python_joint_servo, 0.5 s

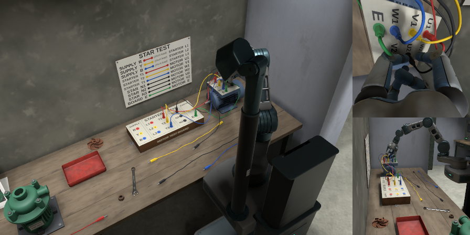R joints 51 -28 29 90 -3 35 13, 664 -335 950, 42 -14 -90, 73 -54 42, 0, tips 0 -20 157, 28 0 158, 0 -24 98, -22 0 157. Torso joints 571. Base. Camera -532 624 2006, 67 -32 -67, -49 -87 -7
arm.servo_j([0.894, -0.481, 0.510, 1.569, -0.046, 0.610, 0.228])
arm.gripper.move(0.000)
arm.move_thumb(0.000, -0.020, 0.157)
arm.move_index(0.028, 0.000, 0.158)
arm.move_middle(0.000, -0.024, 0.098)
arm.move_ring(-0.022, 0.000, 0.157)
torso.move(0.571)
base.move(0.000, 0.000, 0.000)

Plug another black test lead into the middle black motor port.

arm.servo_j([0.820, -0.497, 0.505, 1.543, 0.149, 0.666, 0.160])
arm.move_thumb(0.000, -0.021, 0.157)
arm.move_index(0.027, 0.000, 0.159)
